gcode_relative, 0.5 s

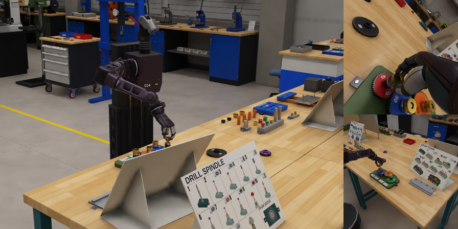R 593 -212 956, 0 0 -100, 97 25 0, 22, tips 13 22 104, 20 56 105, 5 56 105, -8 35 47, -18 36 42. Base. Camera 2224 -1353 1671, -78 56 -29, 58 82 2

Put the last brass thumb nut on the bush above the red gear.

G91 G1 X0.3 Y-0.5 Z-5.4 A0.0 B0.0 C0.0 S6.9
